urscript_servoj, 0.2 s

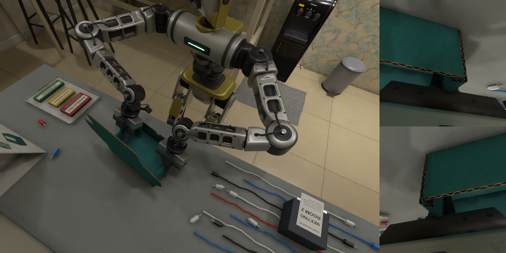R joints 89 28 -106 108 55 -74 92, 479 -80 872, 47 -2 -88, 5 100 0, 9. L joints 81 43 -97 111 52 -71 75, 489 145 870, 47 -2 -88, 4 100 0, 10. Torso joints 389. Base. Camera 684 328 1579, -49 -26 -83, -57 82 8
servoj([1.5540, 0.4916, -1.8496, 1.8909, 0.9546, -1.2871, 1.6013]) # right
rq_move(235) # right
servoj([1.4215, 0.7436, -1.7012, 1.9447, 0.9037, -1.2346, 1.3114]) # left
rq_move(233) # left
set_torso([0.389])
set_base([0.000, 0.000, 0.0000])

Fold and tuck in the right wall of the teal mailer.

servoj([1.5227, 0.4925, -1.8785, 1.8787, 0.8840, -1.2543, 1.6112]) # right
rq_move(245) # right
servoj([1.3765, 0.7386, -1.7327, 1.9293, 0.8129, -1.1986, 1.3566]) # left
rq_move(235) # left
set_torso([0.386])
set_base([0.000, 0.000, 0.0004])
